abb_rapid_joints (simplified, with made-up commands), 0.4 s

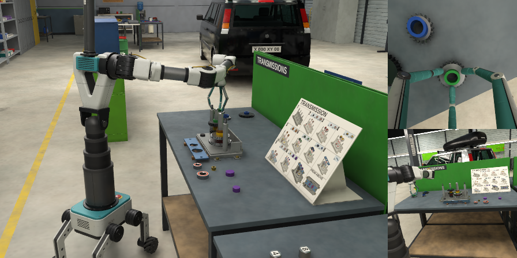R joints 78 58 -65 68 -103 96 117, 619 -437 28, 0 0 -100, 34 94 0, 48, tips 0 -31 199, 26 15 199, -26 15 199. Torso joints 283. Base. Camera -1475 -1380 665, 84 45 -32, 47 -88 0
MoveAbsJ [77.6,58.1,-64.6,68.4,-102.6,95.7,117.2], v10, fine, tool0;
g_MoveTo 47.5;
Set_thumb [0.0,-30.6,199.1];
Set_index [25.7,15.3,199.3];
Set_middle [-26.0,14.9,199.3];
Set_torso [282.7];
Set_base [0.0,0.0,0.0];

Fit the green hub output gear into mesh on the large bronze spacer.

MoveAbsJ [77.4,58.1,-64.7,68.3,-102.6,95.5,117.1], v10, fine, tool0;
g_MoveTo 35.5;
Set_thumb [0.0,-22.6,199.1];
Set_index [18.7,11.3,199.3];
Set_middle [-19.0,10.9,199.3];
Set_base [-0.1,0.0,0.0];
